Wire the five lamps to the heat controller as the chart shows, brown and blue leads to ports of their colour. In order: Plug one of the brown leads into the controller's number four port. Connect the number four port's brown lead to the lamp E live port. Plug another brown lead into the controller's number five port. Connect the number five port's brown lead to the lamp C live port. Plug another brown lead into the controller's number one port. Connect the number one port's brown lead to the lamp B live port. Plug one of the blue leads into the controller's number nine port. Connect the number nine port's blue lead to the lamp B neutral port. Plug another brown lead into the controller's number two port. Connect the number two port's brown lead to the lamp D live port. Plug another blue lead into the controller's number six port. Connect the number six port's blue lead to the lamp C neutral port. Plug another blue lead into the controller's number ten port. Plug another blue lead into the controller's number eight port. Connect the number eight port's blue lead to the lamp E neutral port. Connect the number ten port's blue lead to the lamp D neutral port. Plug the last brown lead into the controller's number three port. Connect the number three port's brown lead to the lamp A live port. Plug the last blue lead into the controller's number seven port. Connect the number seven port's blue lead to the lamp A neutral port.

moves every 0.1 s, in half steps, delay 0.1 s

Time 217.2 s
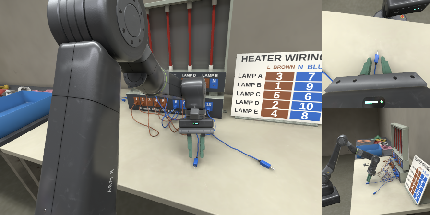C526 R521600349494590458401500513027e480495312

R497512496
R498504498
hold
R500498498500500500473
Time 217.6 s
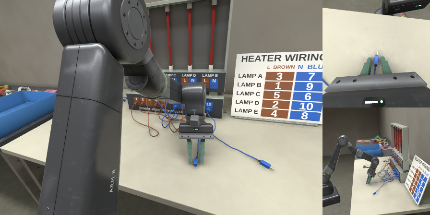C526 R521603349494591458401500513027e480495313

hold
hold
hold
hold
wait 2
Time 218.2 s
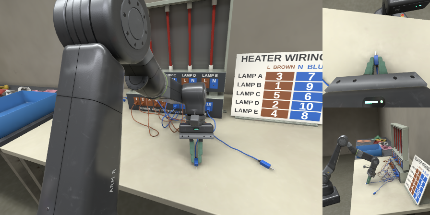C526 R521603349494591458401500513012e480495313

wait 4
R498488498
R498476498500496500500
R500458500500490500500
R503444506500484500500
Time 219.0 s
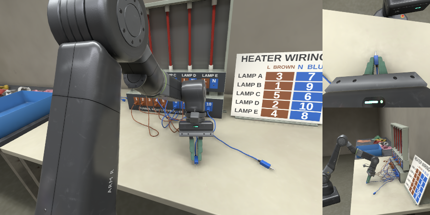C526 R521598349495591458400500510012e479493310

R504438514500470500500
R509438521500456498500
R514444530500442498500
R520452540498430500500
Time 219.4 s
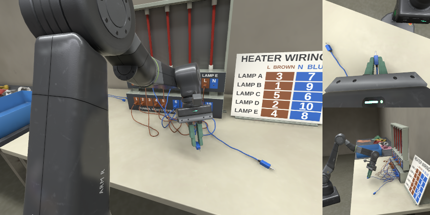C526 R523586353507591459401500484012e476491308

R523462545498424500500
R523468547500422500500
R525472551502422500500
R526476553502424498500
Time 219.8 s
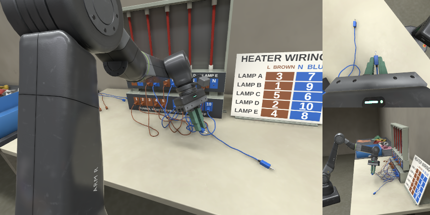C526 R529577365531591471433499426012e471490306

R528478555500424498500
R528480555500422500500
R528480555502422500500
R528478553502422500500
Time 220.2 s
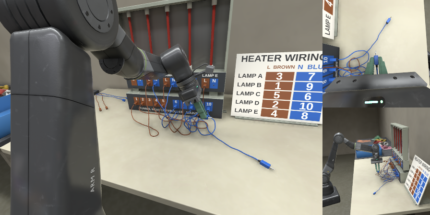C526 R534573376542590490478499402012e471489305

R528478555502422500500
R528478555502424500500
R526478555502424500500
R526478555502422500500
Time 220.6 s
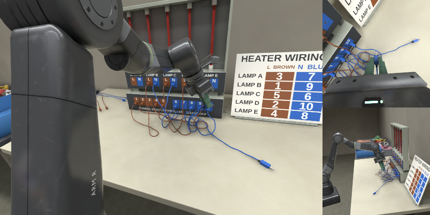C526 R541568391539590519544500410012e474489304

R528478553500424498500
R526480553500428498500
R524482553502436500500
R523486549502448500500
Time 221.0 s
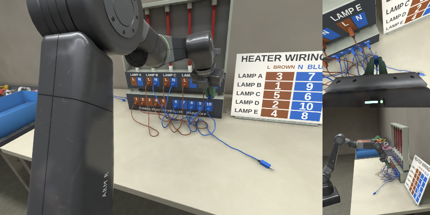C526 R548564403523590537584500446012e481492308

R518490542500464500500
R513494533500478500500
R507496523502488500500
R504498514
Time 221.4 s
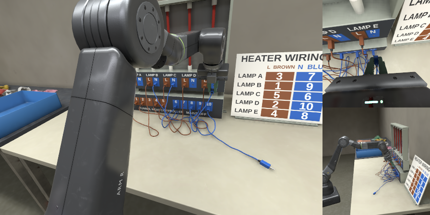C526 R551563411516590541593500463012e485497313

R501498506500498500500
R498498502
R500498502
hold
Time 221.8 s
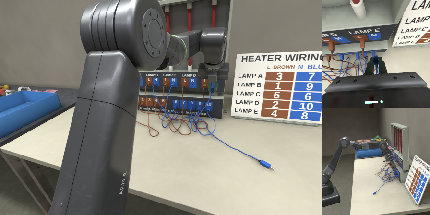C526 R552563412515590541594500465012e486499315

hold
hold
hold
R505496518502498498500
R511496535
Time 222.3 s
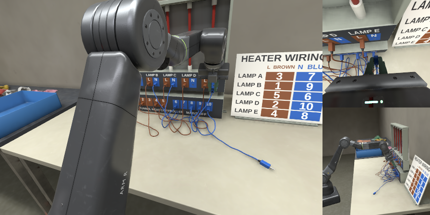C526 R552563413515590541594500465012e486499315

R511500535
R510498527
R507496519
R505496518
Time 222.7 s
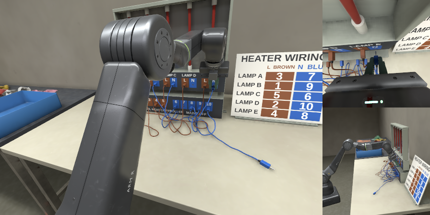C526 R555563421515590541594500465012e490506323

R504498516
R504498516
R505498520
R505498520
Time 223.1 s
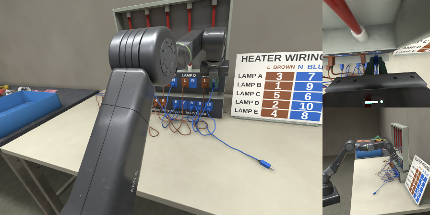C526 R556563424515590540594500465012e491510326

R505498518
hold
hold
R498498502502500500500
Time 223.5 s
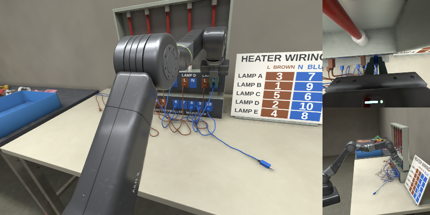C526 R556563425515590540594500465012e492511328

R498496498500500500500
R497496496
hold
hold
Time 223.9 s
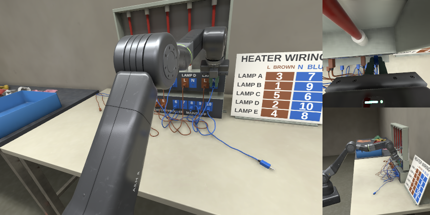C526 R556563425515591540594500465012e492511327

hold
hold
hold
hold
R497496496
hold
hold
R497496496500500500515
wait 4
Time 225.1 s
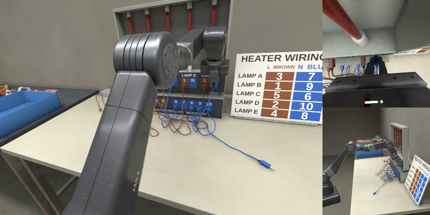C526 R556563425515591540594500465017e492511327

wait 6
R498498498
hold
hold
R495492491
R491486481500502500500
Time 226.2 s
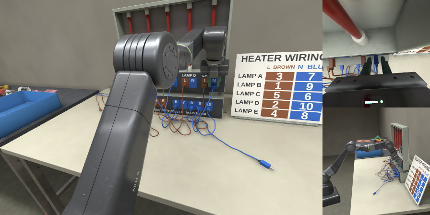C526 R556563425515591540594500465027e491510327

R489476465500506500500
R487474451500514500500
R491478437500528500500
R498490428500540500500
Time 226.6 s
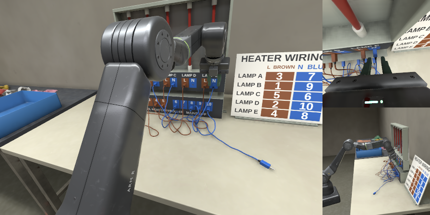C526 R555559418517591539592500460027e489504321

R509506424500554500500
R517520421498568500500
R521528420498574500500
R523530420500576498500
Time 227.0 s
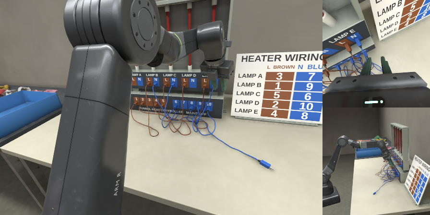C526 R557561399533591526563500422027e483494310

R525530418500576498500
R525530418500576500500
R525530418500576500500
R523530418498576500500
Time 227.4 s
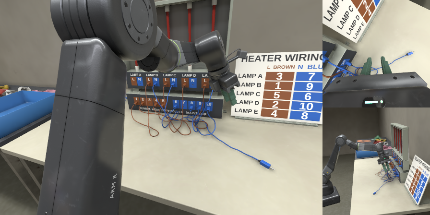C526 R562567384542591507516500401027e483493308

R523530420498576500500
R523532420500576500500
R523532420500574500500
R521530422500570500500
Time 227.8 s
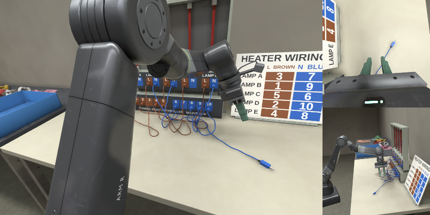C526 R568575366538591483459500409027e488495309

R518534429500558500500
R515538437500546500500
R509534452500532500500
R505530467498518500500
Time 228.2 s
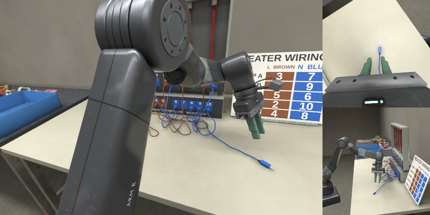C526 R573584349526591467421500439027e496499309

R503522477498508500500
R502514486500504500500
R499506490
R499504494
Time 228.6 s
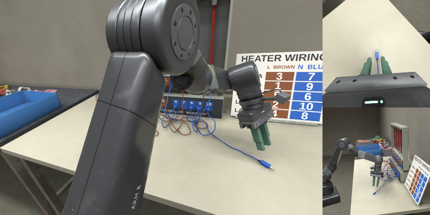C526 R574589345523591465417499444027e497499309

R499500496500502498500
hold
R498498498500500500500
hold
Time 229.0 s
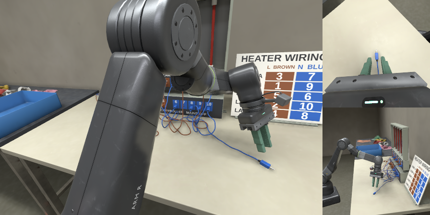C526 R574589344523591464417500445027e497499309

hold
R499510496
R499522494
R501536492
R503544490
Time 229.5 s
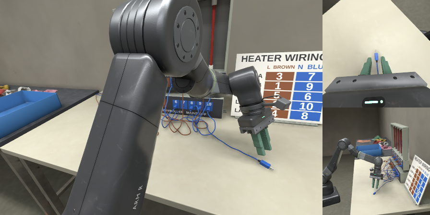C526 R574594343523591464417500445027e498500310

R503542490
R501532494
R499522496
R499514496
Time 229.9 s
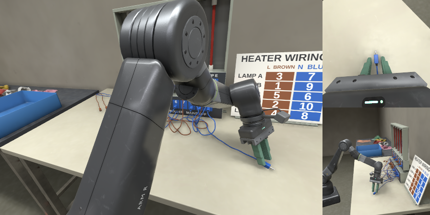C526 R575602342523591464417500445027e500502311

hold
hold
R498498498502500500473
hold
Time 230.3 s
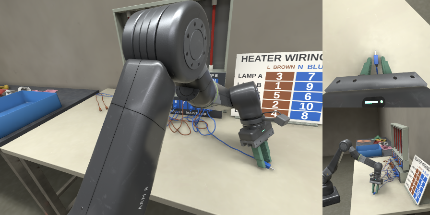C526 R575603342523591464417500445027e501503312

hold
hold
hold
hold
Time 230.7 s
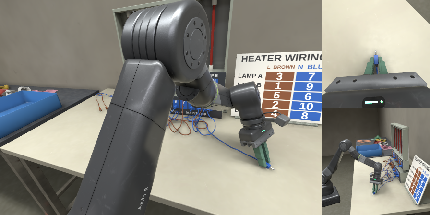C526 R575603342523591465417500445012e501503311

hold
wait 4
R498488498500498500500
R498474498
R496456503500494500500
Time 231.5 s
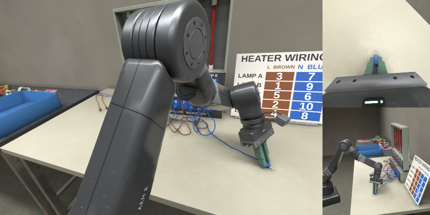C526 R575602342523591465417500444012e501502311

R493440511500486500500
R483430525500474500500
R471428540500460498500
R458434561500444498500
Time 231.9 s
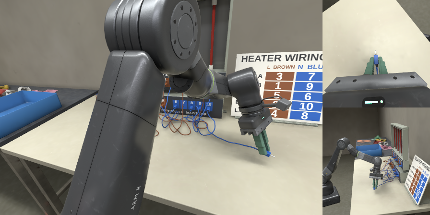C526 R573588346528591469427500432013e493496307

R448444576500432500500
R441456583500426500500
R435462586500424500500
R434462586500424500500
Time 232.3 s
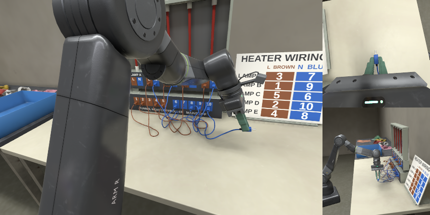C526 R563578361540590485464500407012e484492305

R434460586502424500500
R436454586502424500500
R437452584500426500500
R437458584500426500500
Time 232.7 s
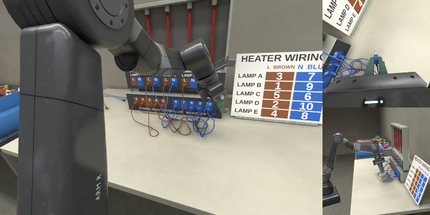C526 R548569381542590509523500403012e476488302

R436470586502424502500
R436484588502426502500
R440494587502430500500
R453502579502440500500
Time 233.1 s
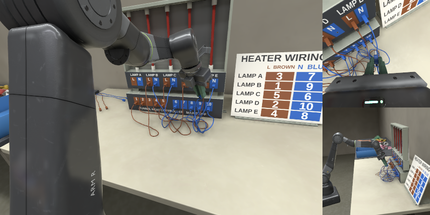C526 R534563400530590531572500431012e472489304

R469504569500452500500
R488504554500470502500
R499502538502484502500
R503498524502492500500
